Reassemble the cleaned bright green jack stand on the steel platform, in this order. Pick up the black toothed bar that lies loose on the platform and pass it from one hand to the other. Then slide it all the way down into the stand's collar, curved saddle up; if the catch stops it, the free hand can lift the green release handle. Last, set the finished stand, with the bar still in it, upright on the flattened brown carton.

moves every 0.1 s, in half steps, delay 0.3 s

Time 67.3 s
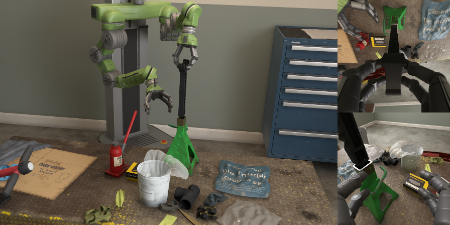C523 R492681694526547416404500471094t519445646i518555647m482555647r482445647e420676795 L520621680489594469594500467023t519519646i518480646m482480646r482519646e515585773

hold
hold
hold
hold
hold
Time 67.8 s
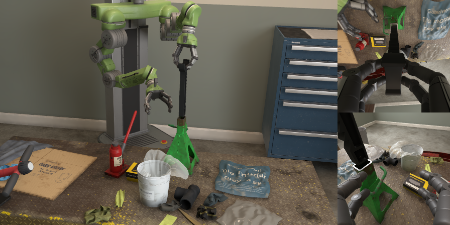C523 R492681694526547416404500471094t519445646i518555647m482555647r482445647e420675795 L520621680489594469594500467023t519519646i518480646m482480646r482519646e515585773

L500494510i501539478m501538479r501464481
L500498508500498502500i501539478m501538479r501464481e502516500
L500502508i501539478m501538479r501464481e502528491
L500504508i501539478m501538479r501464481e502534491
L500502508500500500500i501539477m501538479r501464481e501530494
L500502508i501539478m501538479r501464481e499524496
L500502508i501539478m501538479r501464481e502518498
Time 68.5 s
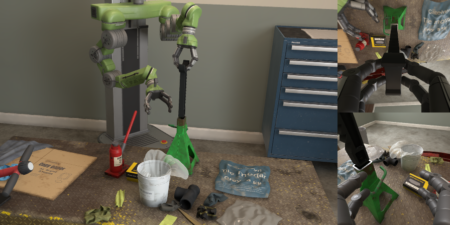C523 R492682694526547416404500471094t519445646i518555647m482555647r482445647e420676795 L520623680489594469595501468023t519519646i518480646m482480646r482519646e515588772

L500504510i501539478m501538479r501464481e503516495
L500502508i501539477m501538479r501464481e502514498
L500502508i501539478m501538479r501464481e500510500
L498498509i501539478m501538479r501464481
Li501539478m501538479r501464481e500500502
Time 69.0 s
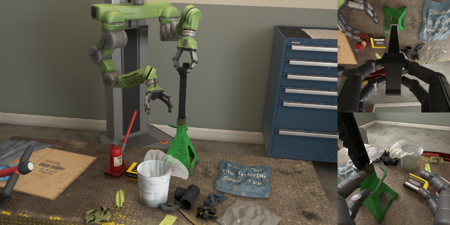C523 R492681694526547416404500471094t519445646i518555647m482555647r482445647e420676795 L520626680489594469595501468023t519519646i518480646m482480646r482519646e515596770

Lt499475488i501539477m501538479r501464481
Li501539477m501538478r501464480
Li501539478m501538479r501464481
Li501539478m501538479r501464481
R498500502498502500500 L501492508i501539478m501538479r501464481
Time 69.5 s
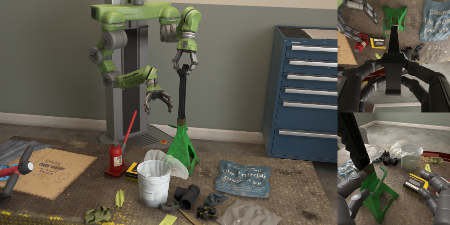C523 R492681694526547416404500471094t519445646i518555647m482555647r482445647e420677795 L520627680489594469595501468023t519519646i518480646m482480646r482519646e515599769

R493520493494502499500 L501494508
R487544484491500496500 L500496508
R483564475487500494500 L500498508
R478578470483500495500 L499498506
R477584466481500495500 L499498506
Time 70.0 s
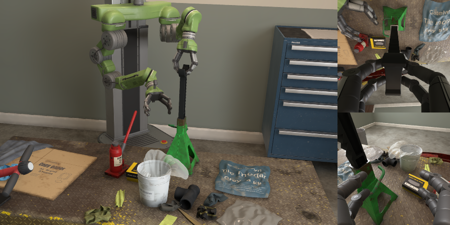C523 R491685693525545414404500472094t519445646i518555647m482555647r482445647e420678795 L520628680489595469595501468023t518519646i518480646m482480646r482519646e516599769

R481582463481500495500 L500498508
R497562452485500497500 L501498508
R517540438491500498500 L501496506
R525518440 L499496506
R522502457 L500496508
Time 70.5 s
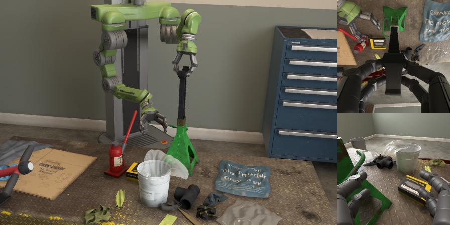C523 R486706682527530409404500472094t519445646i518555647m482555647r482445647e418686798 L520630679489595469595501468023t518519646i518480646m482480646r482519646e516602769

R515486483 L500494508
R507474503 L500494508
R504468511 L500494508
R504466511 L500494508
R504468511 L500494508
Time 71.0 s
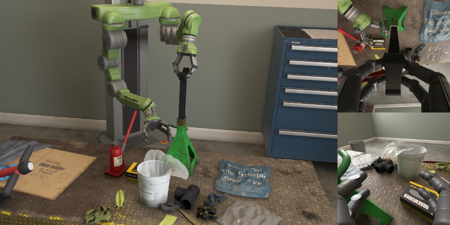C523 R491709671527528408404500472094t519445646i518555647m482555647r482445647e426688789 L520631679489595469595501468023t518519646i518480646m482480646r482519646e516603769

R504474509
R503482506
L499492506
hold
hold
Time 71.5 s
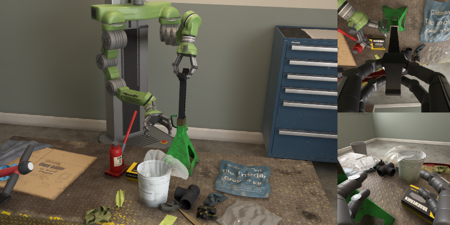C523 R492702673527528408404500472094t519445646i518555647m482555647r482445647e425686790 L520632679489595469595501468023t518519646i518480646m482480646r482519646e516605768

Rt499499501
L501490508
hold
L502490510
Rt501501499
hold
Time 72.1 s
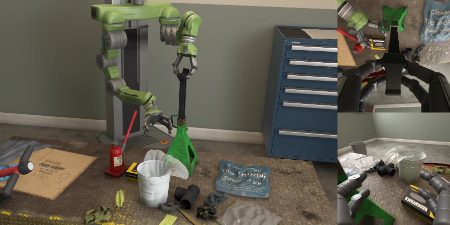C523 R492701673527528408404500472095t518444647i518555647m482555647r482445647e425686790 L520632679489595469595501468023t518519646i518480646m482480646r482519646e516604768

hold
hold
hold
R498506498
R497516494
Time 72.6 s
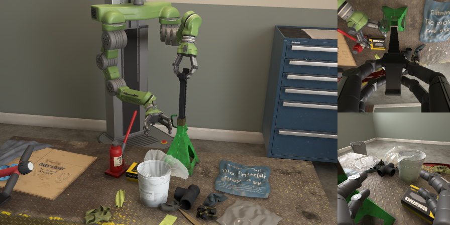C523 R492701673527528408404500472094t519445647i518555647m482555647r482445647e425686790 L520632679489594469595501468023t518519646i518480646m482480646r482519646e516605768

R497512496
hold
hold
hold
hold
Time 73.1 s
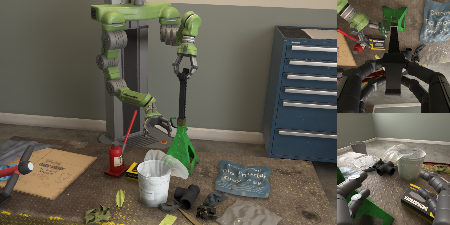C523 R492704672527528408404500472094t519445646i518555647m482555647r482445647e426687790 L520632679489595469595501468023t518519646i518480646m482480646r482519646e516605768

R500496502
R500494502t499499501
hold
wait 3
Rt500500499 L499504506500502500500
L497518507t501474487i500539477
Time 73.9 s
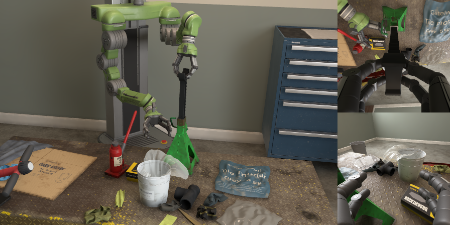C523 R492704672527528408404500472095t518444647i518555647m482555647r482445647e426687790 L520632679489595469595501468023t518519646i518480646m482480646r482519646e516605768

Rt501500499 L497532507
L499538506500502500500
L501546506
L501550506
L499550506
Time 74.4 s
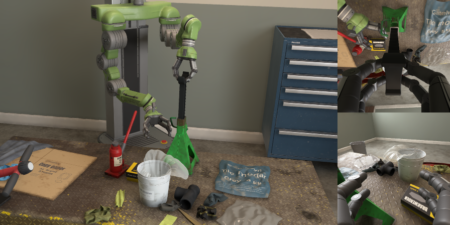C523 R492704672527528408404500472095t518445647i518555647m482555647r482445647e426687790 L520636679488595470594501467023t518519646i518480646m482480646r482520646e516611768

L499548506
L499550506
L501550506
L501550506
L499550506
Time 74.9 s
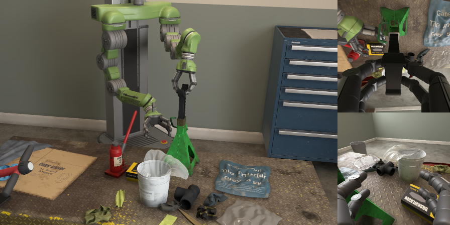C523 R492704672527528408404500472094t519445646i518555647m482555647r482445647e426687790 L520652679488595470594501466023t519519646i518480646m482480646r482520646e516625768

L499548506
L499546504
L501540504
Rt499500500 L501534506
L501524506
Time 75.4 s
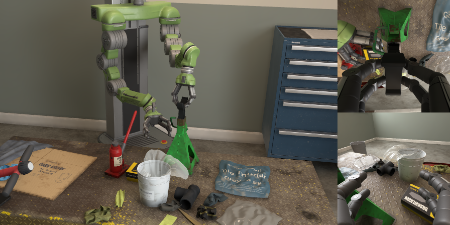C523 R492704672527528408404500472095t519444646i518555647m482555647r482445647e426687790 L520670679488595470594501466023t519519646i518480646m482480646r482520646e515637771

L501514504
L501502504
hold
hold
R498516498498502500500t501506500i500495500m500495500r500505500 L499500504t500486495i500522491m500521492r500480492
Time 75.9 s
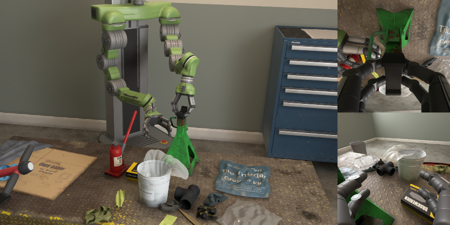C523 R492704672527528408404500472094t518445646i518555647m482555647r482445647e426687790 L520681679488595470594501466023t519519646i518480646m482480646r482520646e515642772

R494532499t501511500i500489500m500489500r500511500 Lt500501500i500501500m500501500r500499500
R482528522t500512500i500489500m500488500r500512500 Li500499500m500499500r500501500
R473512550t500508500i500489500m500488500r500512500 Lt500501500i500499500m500499500r500501500
R483500570496506501500t500504500i500488500m500488500r500512500 Lt500501500i500499500m500499500r500501500
R498488578492510501500t500503500i500490500m500495500r500505500 Lt500502500i500498500m500498500r500502500
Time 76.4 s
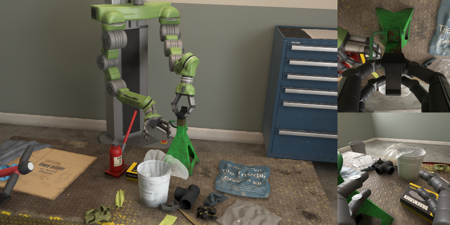C523 R491708672527527407404500472085t518450647i518551647m482551647r482449647e426688790 L520681679488594469594501466025t519520646i518479646m482480646r482520646e515643772

R520482576488516500500t500505500i500495500m500495500r500505500 Lt500509500i500492500m500491500r500509500
R538478574484520501500i500497500m500496500r500504500 L501496504t500514500i500489500m500489500r500513500
R548472572482522501500t500505500 L504476509t500510500r500510500
R552472570482524499500t500501500m500499500r500501500 L510452519r500505500
R562470549480526500500t500506500i500491499m500492499r500508499 L521432523498500498500
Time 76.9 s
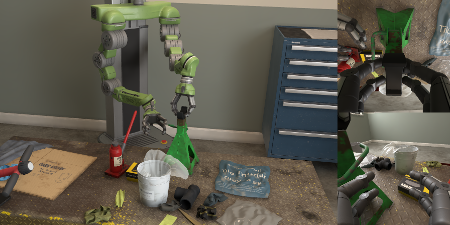C523 R489708689520523405402498479060t518459646i518536647m482538647r482463647e417689798 L519681680488595470594501466033t519524646i518475646m482476646r482525646e515642772

R576466524478528500500t500502500i500499500m500499500r500501500 L533422524493500497500m500499500
R582462505478530500500t500505500i500494499m500493499r500506499 L551420523489500496500
R583462497478528502500t500499500i500503500m500503500r500497500 L565424522485500497500
R580462493480528502500t500499500i500503500 L571424519483500497500
R576462494482526499500t500499500 L571426519483500495500
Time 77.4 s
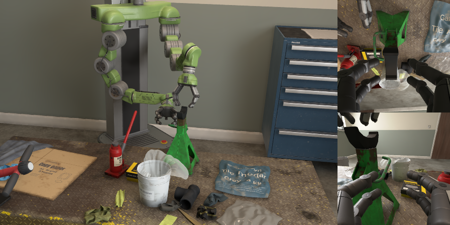C523 R503700703497504400400496503049t518466647i518531646m482531646r482469646e432691789 L524668684489594467594499466052t519534646i518466646m482467646r482534646e517642773

R566466494484522499500 L565428518485500495500
R550474495486518501500 L558436516485500497500
R528484497e552468486 L547448512487500496500e531490502
R508492499e517486495 L534460510491500496500e525492501
Re502496500 L516476507e513492502
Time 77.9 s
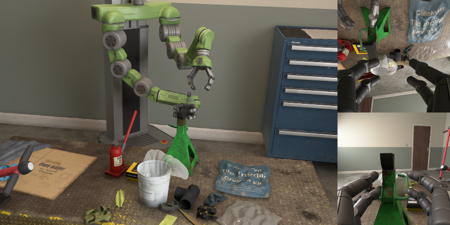C523 R522691702474487405404499527052t518466647i518533646m482533646r482467646e469681780 L541649688493589454594491467052t519534646i518466646m482467646r482534646e527639776

Le504496501
hold
hold
hold
hold
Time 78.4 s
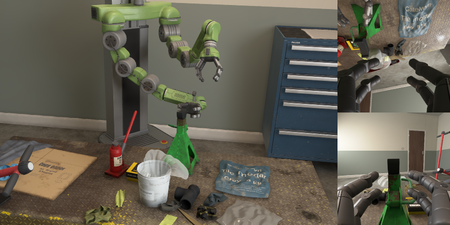C523 R527688702468482407405500533052t518466647i518534646m482534646r482466646e476676778 L550639690495585447594485468052t519534646i518466646m482467646r482534646e532637776

L498498500
R496500501 L495500497
L495500497
hold
hold
hold
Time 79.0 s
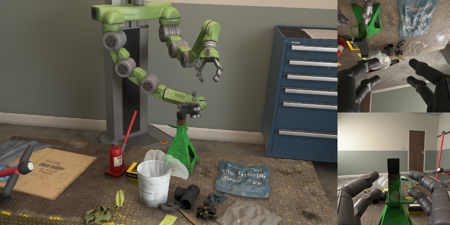C523 R527688702468482407405500532052t518466647i518534646m482534646r482466646e475677779 L550639690495585448594485468052t519534646i518466646m482467646r482534646e532637776

R500506500e506504497 L498506502
R498522500e506520497 L498522502e500524500
R498538500e504538497 L498538502e502542500
R500548500e504548497 L498548500e502550500
R500552500e506548497 L498552500e500552502
R498554502e506544497 L498552502e500552502
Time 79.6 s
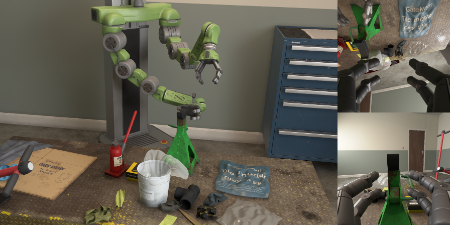C523 R527692702468482407405500533052t518466647i518534646m482534646r482466646e476679778 L550643689495585448594485468052t519534646i518466646m482467646r482534646e532640776

R498546502e504542499 L498544502e502546502
R498536502e502542500 L498534502e502538500
R498522500e498538500 L498522502e502528498
Re500520498
hold
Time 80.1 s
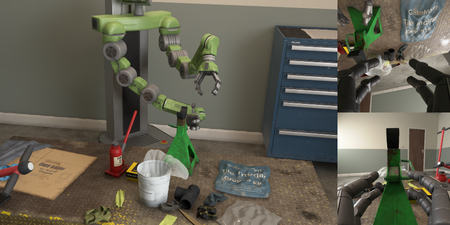C523 R527706702468482407405500533052t518466647i518534646m482534646r482466646e476692778 L550657689495585447594485468052t519534646i518466646m482467646r482534646e532654776

L498498502
hold
hold
R493496485
R486490470
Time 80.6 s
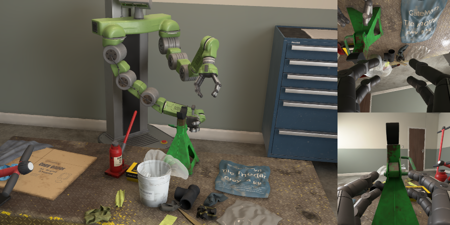C523 R527708701468482407405500532052t518466647i518534646m482534646r482466646e475697778 L550659689495585447594485468052t519534646i518466646m482467646r482534646e532657776

R482488459500500498500
R479490453
R481490451
R481488451
R481488455500500500500
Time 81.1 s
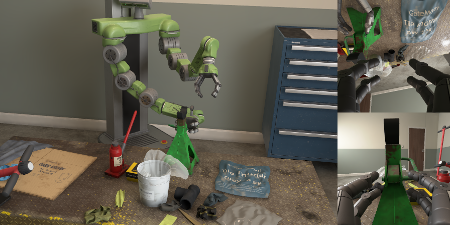C523 R525707695468482407405500533052t518466647i518534646m482534646r482466646e474697776 L550659689495585447594485468052t519534646i518466646m482467646r482534646e532657776

R484490460
R488488470
R490488479
R494494491
hold
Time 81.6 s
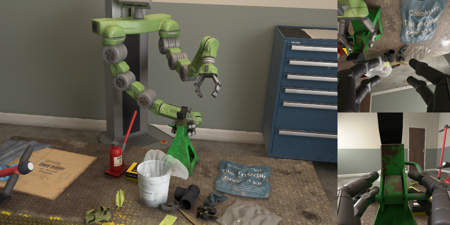C523 R520704681467483407406500533052t518466647i518534646m482534646r482466646e472697771 L550659689495585447594485468052t519534646i518466646m482467646r482534646e532657776

hold
R498498500t500506500i500495500m500495500r500505500
Rt500511500i500489500m500489500r500511500
Rt500512500i500488500m500488500r500512500
Rt500512500i500488500m500488500r500512500
Rt500505498i500494498m500495498r500506498
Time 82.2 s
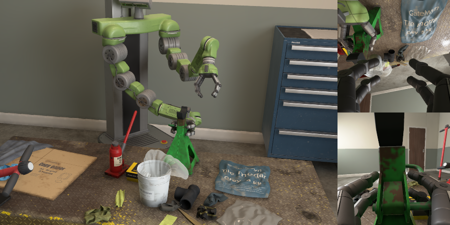C523 R519703679468483407406500533047t518469647i518532647m482532646r482468646e471697770 L550659689495585448594485468052t519534646i518466646m482467646r482534646e532657776

Rt500515494i500480492m500480492r500521492
Rt500525488i500465483m500466483r500535483
Rt500529487i500462480m500463481r500539480
Rt500528487
Rr500537481
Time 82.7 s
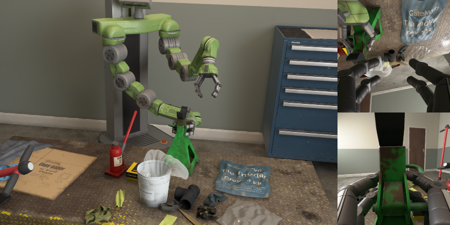C523 R519703679468483407405500533031t518476646i518523646m482523646r482476646e471697770 L550659689495585448594485468052t519534646i518466646m482467646r482534646e532657776

R499492504
R499478504
R499462504
R501440504
R502422502
R502414502 L498492509498500500500
R500426502
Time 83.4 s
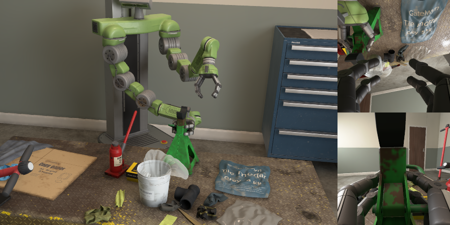C523 R519702679468484407406499533029t518477646i518523646m482522645r482477646e470697770 L550660689495585448594486468052t519534646i518466646m482467646r482534646e532657776

hold
R500472500
hold
R498480502
hold
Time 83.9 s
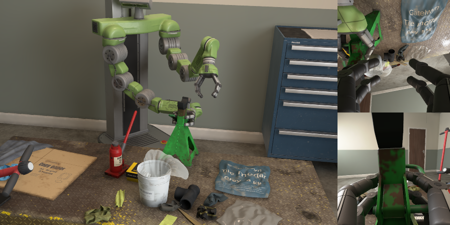C523 R519690679468483407405500533029t517477646i518522645m482523645r482478646e469696771 L550659689495585447594486468052t519534646i518466646m482467646r482534646e532657776

hold
hold
hold
R490478512500504500500
R478472524498508500500
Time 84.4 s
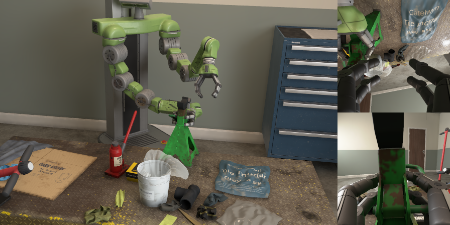C523 R519690679468483407405500533029t517477646i518522645m482523645r482478646e469696771 L550659689495585447594486468052t519534646i518466646m482467646r482534646e532657776

R468468535498510500500
R461466540498512500500
R452466548498514500500
R445466553500516500500
R439466556500518500500
R436466559498518500500
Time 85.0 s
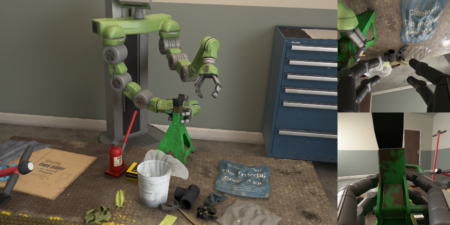C523 R514688684462482409408500538029t517477646i518522645m482523645r482478646e466698773 L550659689495585447594486468052t519534646i518466646m482467646r482534646e532657776

R434468561498518500500
R434470561498516500500
R434472561498514500500
R434476559498514500500
R434476559498514500500
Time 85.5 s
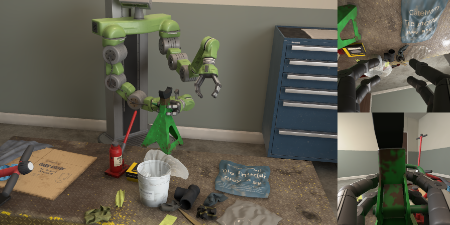C523 R496683700449483416415500552029t517477646i518522645m482523645r482478646e456702780 L550659689495585447594486468052t519534646i518466646m482467646r482534646e532657776

R432478560498512500500
R430480558498510500500
R426482553500508502500
R422484539500512502500
R417486524498516502500
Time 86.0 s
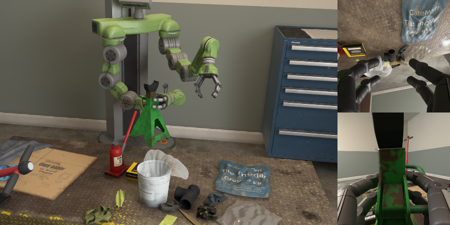C523 R477680716440483422421501561029t517477646i518522645m482523645r482478646e442705786 L550659689495585447594486468052t519534646i518466646m482467646r482534646e532657776

R413488504498520502500
R413488492498520502500
R413486484498518502500
R413486482498516500500
R415488479498516500500
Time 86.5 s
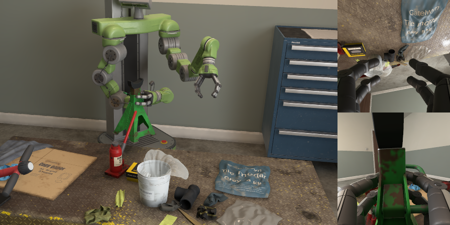C523 R455680723432483429428501569029t517477646i518522645m482523645r482478646e426707791 L550659689495585447594486468052t519534646i518466646m482467646r482534646e532657776

R416488475500514502500
R416486473500512502500
R418486473500510502500
R419488470500510502500
R420488466500508502500
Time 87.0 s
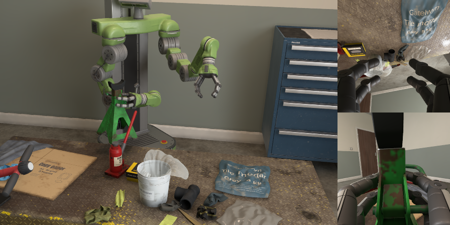C523 R432680717422483440439501579029t517477646i518522645m482523645r482478646e417707796 L550659689495585447594485468052t519534646i518466646m482467646r482534646e532657776

R422488462500506502500
R501486504500500500500
hold
R521484514
hold
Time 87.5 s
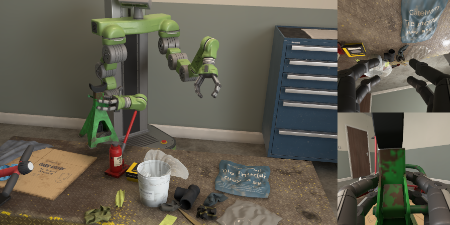C523 R409681706417482447446500584029t517477646i518522645m482523645r482478646e417706801 L550659689495585447594485468052t519534646i518466646m482467646r482534646e532657776

hold
hold
R501486504
Re503518495
Re505528493 Le500498502
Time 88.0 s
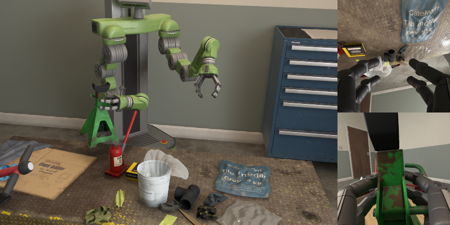C523 R414680709418483446445501583029t517476646i518521645m482524646r482478645e416706801 L550659689495585447594485468052t519534646i518466646m482467646r482534646e532657776

Re507532493
Re507526493
Re507524493
hold
Re507526493
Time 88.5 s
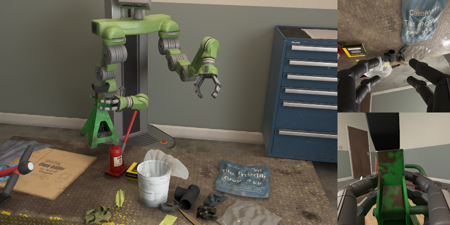C523 R414681709418483446445501583029t517476646i518521645m482524646r482478645e417710800 L550660689495585448594486468052t519534646i518466646m482467646r482534646e532657776

Re507526493
Re507526493
Re507526493
R499482504
hold
R498482500
R492482491500502498500
R487480484499502496500
R481478477497502496500
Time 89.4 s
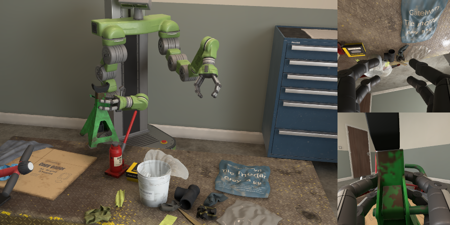C523 R414681709418483446445501583029t517476646i518521645m482524646r482478645e417710800 L550659689495585447594485468052t519534646i518466646m482467646r482534646e532657776

R478478470497504496500
R473478464499504494500
R467478464499502494500
R463478464
R459480465500500498500
